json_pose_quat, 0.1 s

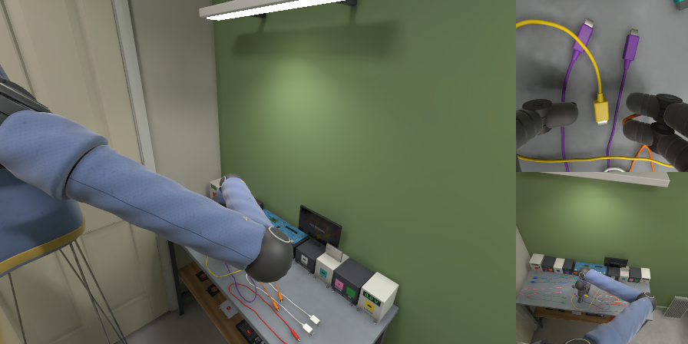R 631 -235 31, 19 -7 -98, 89 -41 21, 45, tips 0 -35 159, 15 32 160, -15 33 160. Base. Camera 37 -882 814, 69 60 -41, 66 -75 1
{"arm": {"position": [0.631, -0.235, 0.031], "rotation": [0.083, 0.838, 0.535, 0.063], "gripper": 0.045, "thumb": [0.000, -0.035, 0.159], "index": [0.015, 0.032, 0.160], "middle": [-0.015, 0.033, 0.160]}, "base": [0.000, 0.000, 0.000]}

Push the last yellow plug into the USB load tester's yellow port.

{"arm": {"position": [0.631, -0.235, 0.032], "rotation": [0.083, 0.839, 0.535, 0.062], "index": [0.015, 0.034, 0.161], "middle": [-0.015, 0.034, 0.161]}}
